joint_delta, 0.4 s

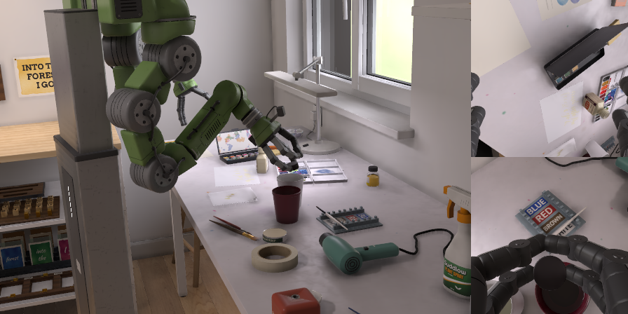R joints -15 -48 51 124 102 119 -78, 390 -270 177, 52 -48 -71, -76 -65 -11, 0, tips 18 -8 140, 18 2 137, -18 21 146, -18 -21 145. L joints 55 12 66 33 142 159 -146, 447 512 174, 30 -40 -87, 75 -46 48, 126, tips 18 74 147, 18 -74 147, -18 -74 147, -18 74 147. Torso joints 645. Base. Camera -465 -1627 649, 43 86 -27, 89 -46 -5

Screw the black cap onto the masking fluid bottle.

R501501500500501500500528t500483505i500520508m500497500r500502500 L500500500500500500501500 B486488515
